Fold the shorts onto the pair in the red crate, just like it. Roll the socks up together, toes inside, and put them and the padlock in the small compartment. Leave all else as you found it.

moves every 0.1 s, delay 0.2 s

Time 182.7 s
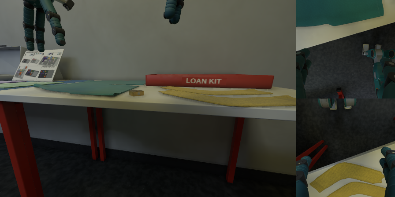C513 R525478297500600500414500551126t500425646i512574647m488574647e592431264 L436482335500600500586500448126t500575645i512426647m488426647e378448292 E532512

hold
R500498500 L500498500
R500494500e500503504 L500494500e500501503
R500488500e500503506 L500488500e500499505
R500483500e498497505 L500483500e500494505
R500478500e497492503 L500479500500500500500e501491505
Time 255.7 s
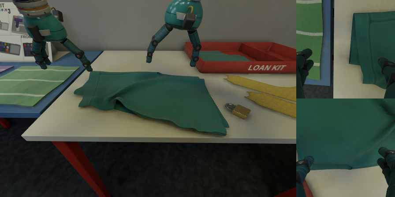C538 R517537344487598512401487500122t500430645i512569647m488569647e580483287 L431541345490596525599511500124t500571646i512430647m488430647e405508268 E500538

R497520509 L499516500
R497523507 L499516500500500500500
R498523506 L499516500
R499520505 L499514500
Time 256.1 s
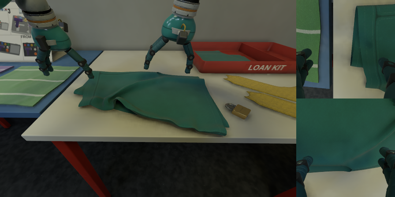C538 R516545348485598514401485500125t500428645i512571647m488571647e577487287 L430548346488597521599512500125t500572646i512429646m488429646e406509268 E500538

R500516503 L500511500
R499513501 L500508500
R500507501
hold
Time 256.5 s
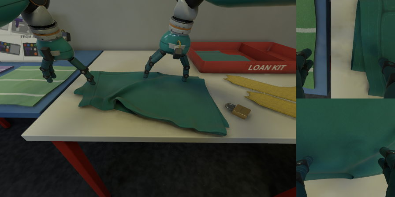C538 R515554350485598514401485500126t500428645i512571647m488571647e573491286 L429554346488597521599512500125t500572646i512429646m488429646e406511267 E500538

L501500500
hold
hold
hold
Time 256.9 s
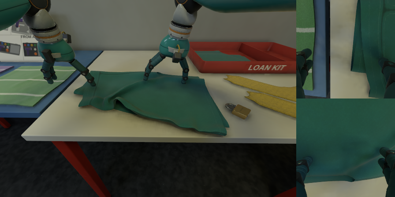C538 R515556351485598514401485500126t500428645i512571647m488571647e573491286 L429555346488597521599512500125t500572646i512429646m488429646e406512267 E500538

R500501500 L500502500
R500503500 L500503500
L500503500
hold
R499500500
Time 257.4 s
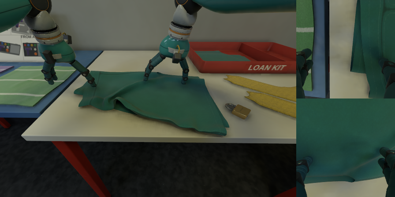C538 R515557351485598514401485500126t500428645i512571647m488571647e573492286 L430555346488597521599512500125t500572646i512429646m488429646e406512266 E500538

hold
hold
hold
R500502500 L500502500
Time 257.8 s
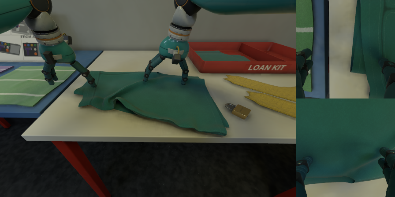C538 R515557351485598514401485500126t500428645i512571647m488571647e572492286 L430556346488597521599512500125t500572646i512429646m488429646e406512266 E500538

R500503500 L500503500
R500503500
L500501500
hold
hold
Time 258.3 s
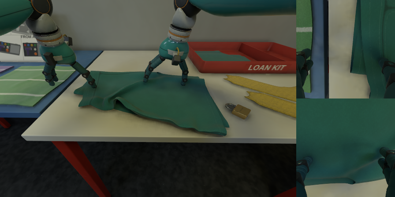C538 R515558351485598514401485500126t500428645i512571647m488571647e572492286 L430557346488597521599512500125t500572646i512429646m488429646e407512266 E500538

R500502500 L500502500
R500504500 L500503500
L500503499
hold
hold
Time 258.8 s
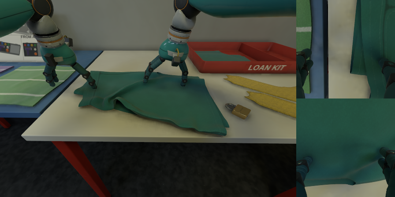C538 R515559351485598514401485500126t500428645i512571647m488571647e572493286 L430557346488597521599512500125t500572646i512429646m488429646e407513266 E500538

hold
R500502500 L499502500
R500504500 L499503500
L500503500
Rt500501501
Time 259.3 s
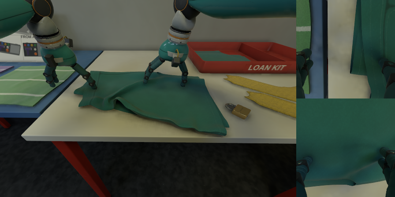C538 R515559351485598514401485500126t500428645i512571647m488571647e572493286 L429558345488597521599512500125t500572646i512429646m488429646e407513266 E500538

hold
hold
R501502501 L499501502
R501502502 L498501504t500499500
R502501504 L497501506
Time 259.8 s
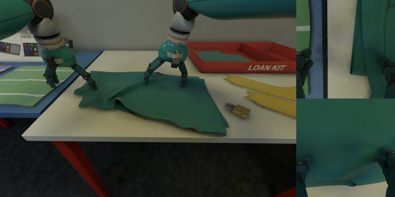C538 R515559351486598514401486500126t500428646i512571647m488571647e571493286 L430559345489597521599512500126t500572645i512429646m488429646e407513266 E500538

R502501505500500502500 L496501508
R501501506t500501500 L495500510
R502502506500500501500 L494500511t500497501
R502502506 L494500510
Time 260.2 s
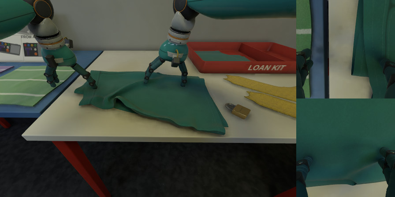C538 R515559352485598514401485500125t500428646i512571647m488571647e571493286 L428559347489597521599511500126t500573645i512429646m488429646e407512267 E500538

R502501505 L495500509t500496501
R501501504 L496500507
R501502503t500499500 L497501505t500496502
R501502502 L499501503
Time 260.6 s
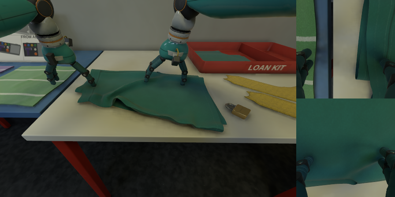C538 R516559354485598514401485500124t500430646i512571647m488571647e569492286 L426558351489597521599511500126t500573645i512429646m488429646e409510269 E500538

hold
Rt500499499
hold
Rt500498499
R501501501 L499501502t500497501
R501500502 L498501504
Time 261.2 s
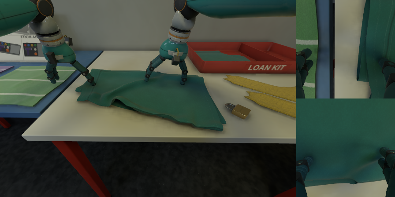C538 R516559355485598514401485500125t500429645i512571647m488571647e568492287 L425558353489597521599511500125t500572646i512429646m488429646e409510270 E500538

R502500504t500499500 L497501506
R501500505 L496500507
R501500505 L496500508
R500500505 L496500509
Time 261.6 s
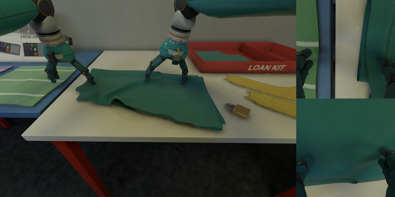C538 R516559355485598514401485500126t500428645i512571647m488571647e568492287 L425558354489597521599511500125t500572646i512429646m488429646e410509271 E500538

R500500506 L495501510
R501500506 L495501510
R501500506 L495501509
R501501506t500501501 L496501509
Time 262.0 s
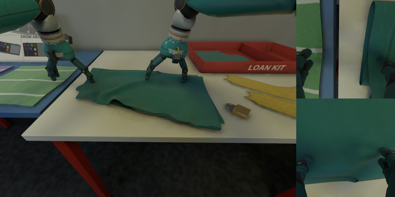C538 R517559358485598514401485500126t500427645i512571647m488571647e565491287 L423558357489597521599511500125t500571646i512429646m488429646e412506273 E500538

R500501505 L496501509t500498500
R500500504 L496501507
R501500504 L497501506
R500501503 L497501505
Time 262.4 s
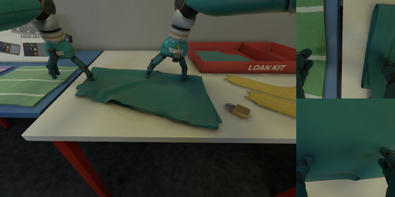C538 R517559360485598514401485500126t500428646i512571647m488571647e562490287 L421558361489597521599511500125t500571646i512429646m488429646e415504276 E500538

hold
hold
Lt500499501
Rt500500499
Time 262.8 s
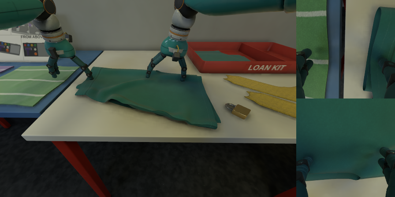C538 R517559361485598514401485500126t500428646i512571647m488571647e560490287 L420558363489597521599511500124t500571645i512429646m488429646e416502277 E500538

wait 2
Lt500499500
R500501501t500501500
hold
Lt500499500
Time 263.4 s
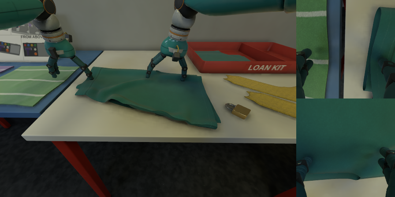C538 R517559361485598514401485500126t500428645i512571647m488571647e560490287 L420558363489597521599511500124t500571646i512429646m488429646e416502277 E500538

R500501500 Lt500500501
Rt500500501 Lt500500501
R500497500 L500497500t500500501
R500491499 L500491499t500500499
R500485498 L500485498500501501500t500500499
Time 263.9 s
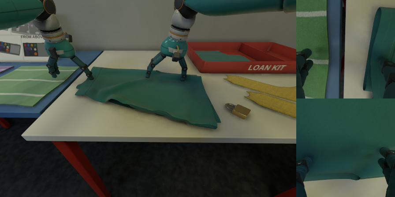C538 R517559361485598514401485500126t500428645i512571647m488571647e560490287 L420558363489597521599512500125t500571646i512429646m488429646e416502277 E500538

R500481496500501500500e513490502 L500482497
R501481494499505500500t500502500i500498500m500499500 L500482495499505500500t500498501i500502501m500502501
R501485493498510500500t500507502i500494502m500495502 L500485495498512501500t500494502i500505502m500506502
R501488492498512500500t500502501i500498501m500498501 L500488495498516501500t500497501i500502501m500502501
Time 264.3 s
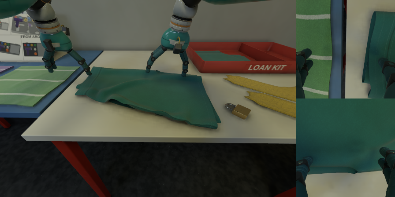C538 R517552360485598514401485502125t500429646i512571647m488571647e564487288 L420551362488597521599512498125t500571645i512429647m488429647e414501276 E500538

R501489493498513500500t500509502i500493502m500493502 L501489495497516501500t500491502i500507502m500507502
R502490492497514500500t500498499i500501499m500502499 L500490495497516501500t500501499i500498499m500498499e492492500
R503489491497514500500t500507501i500494501m500495501 L502490496498517501500t500492501i500506501m500506501
R504489491498513500500t500498498i500501498m500501498 L502490496498517501500t500502498i500499498m500499498
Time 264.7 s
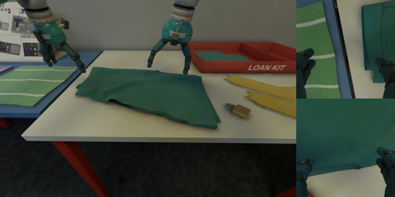C538 R518547357488598514403485521113t500435648i512565648m488566648e569485288 L420546360492598520596513475113t500564647i512434648m488435648e410499276 E500538

R504491490498513500500t500504500i500498500m500498500 L503491495497516500500i500501499m500501499
R506492490497513500500t500512501i500491501m500491501 L503492495497516501500t500502498i500501498m500500498
R506492490497513500500t500499499i500501499m500501499 L502493496497516501500t500495501i500503501m500503501
R507492489498514499500t500503500i500497500m500497500 L503493496497516501500t500498500i500502500m500502500
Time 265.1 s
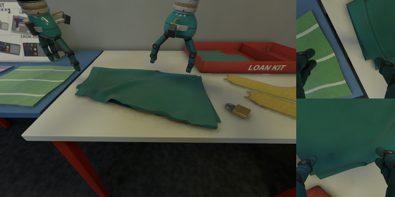C538 R520542352491599513410486541110t500437647i512563647m488565648e573484288 L421541358495598518586513451112t500565646i512435647m488436647e407497276 E500538

R507493488498513499500t500493498i500504498m500502498 L504493496498516501500t500494501i500504501m500505501
R508493488497513500500t500499500i500499500m500500499 L505493495498517501500t500487501i500510501m500510501
R509494488497513500500t500506500i500495500m500496500 L505494496497517501500t500501500i500499500m500499500
R510494488498514500500t500501499i500499500m500501500e513496497 L505494496497517501500t500495500i500505500m500505500
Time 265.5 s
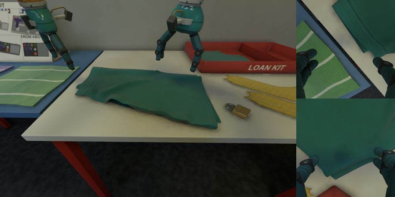C538 R523539347494599511420489559106t500439647i512561647m488561647e578483287 L423538356498599515571512431103t500560646i512439648m488440648e407495276 E500538

R510495487498514500500t500504499i500498500m500497500 L505495496497516500500t500505499i500498499m500498499
R511495486497513500500t500498499i500501499m500500499 L506495496498516500500t500496500i500503500m500504500
R511496485497513500500t500503500i500497500m500496500 L507496496498516501500t500503499i500499499m500499499
R512496486498513499500t500499500i500500499m500500499 L507496496498516501500t500497500i500501500m500501500
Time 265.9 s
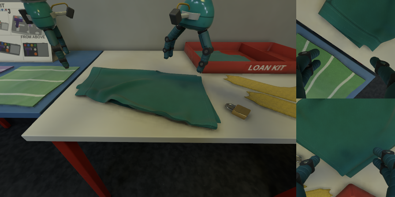C538 R527536342496600509434491574100t500442646i512559647m488560647e583482286 L425536354500599511551509415096t500557647i512443648m488443648e407492277 E500538

R513497485497513499500t500499500m500499500 L507496496497516501500t500491500i500506500m500506500
R513497484497513500500t500501500i500499500m500499500 L507498496497517501500t500500499i500499499m500499499
R514497484498513500500t500505501i500495501m500495501 L508498497498517501500t500495500i500504500m500504500
R515498483497514500500t500501500i500497500m500498500 L508498497498516501500t500503499i500501499m500500499
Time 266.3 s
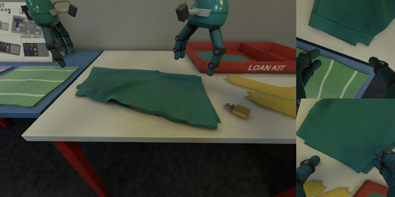C538 R533534335498600505450494587099t500442646i512558646m488558647e590483284 L428534352501600507528506404088t500551647i512446647m488447647e408491278 E500538

R515498483497514500500t500506500i500494500m500494500 L508498496497516501500t500498500i500504500m500504500
R515499483498513500500t500499500i500499500m500499500 L509499497497516501500t500502500i500501500m500501500
R514500484498511499500t500506500i500495500m500495500 L508499497498514501500t500501500
R512500487498509499500t500498499i500502500m500501500 L507499497499511501500t500499500i500501500m500501500
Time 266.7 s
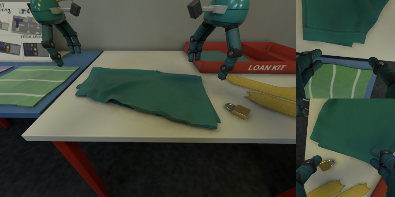C538 R540533328499600503469497595090t500447646i512553647m488554647e597483280 L432533350501600503503502400087t500552646i512448647m488448647e410489279 E500538

R510499490498507500500i500502500 L505500498499509500500t500500499i500501500m500500499
R506500493499505500500 L503500500499506500500m500500499
L501500500t500501500m500499500
hold
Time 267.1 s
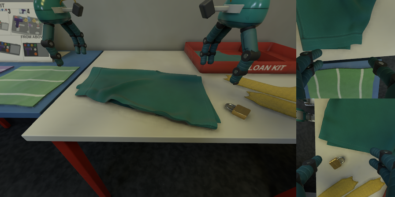C538 R545533322500600500482500598091t500445645i512553647m488553647e603484277 L435533350500600500487500401086t500552646i512449647m488449646e411489280 E500538

hold
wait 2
R501500500 Lm500501500
R501500499 L501500500 B501500500
R502500497 L503500498 B502501501
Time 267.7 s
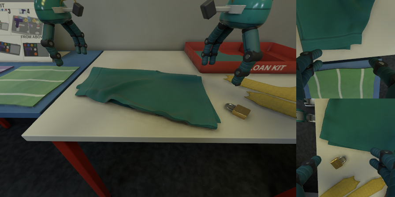C538 R545533322500600500483500599092t500445645i512554647m488554647e603484276 L435533350500600500486500401088t500553646i512449647m488448647e412489280 E500538

R504500496 L505500497 B503502503
R505500495 L505501497500501500500 B505502504
R506500493500501500500 L506501496 B506503504
R508500491 L509500495499501500500 B507504504
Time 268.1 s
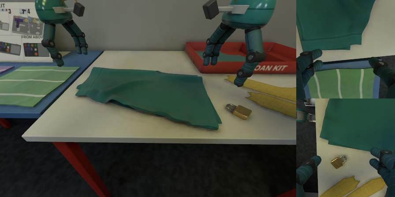C538 R546533321500600500483500599092t500445645i512554647m488554647e605484276 L436533349500600500486500401087t500553646i512449647m488448647e411489280 E500538

R508500489499501500500 L510500494 B508504506
R509500488500502500500 L511499493500502500500 B510505507
R511500487500502500500 L512500492 B511505507
R512500486 L513500492500501500500 B511506507
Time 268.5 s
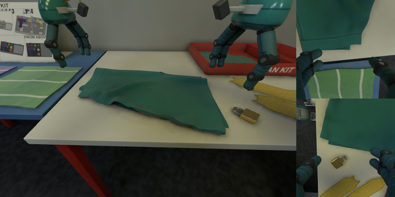C538 R549533317500600500484500599092t500445645i512554647m488554647e609484273 L440533347500600500484500401087t500553646i512449647m488448647e412490280 E500538

R512501485499501500500 L514501490500502500500e499502499 B512506508
R513500484500502500500 L515500489 B513506509
R514500483500502500500 L515500489500502499500 B514507510
R514501482499502500500e516493485 L516501489499502499500 B514507510
